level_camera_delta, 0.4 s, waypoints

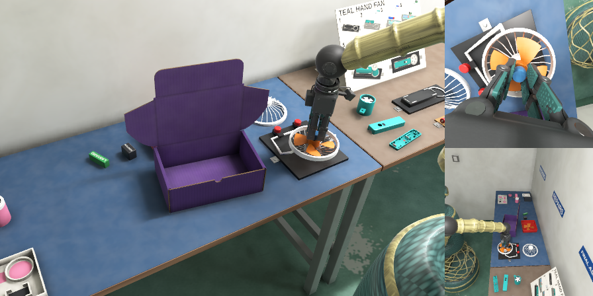R 305 802 993, 0 100 -1, -15 -1 -99, 23. Camera 905, 3 66 75, 100 -4 0

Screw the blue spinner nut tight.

R500499500500466499510
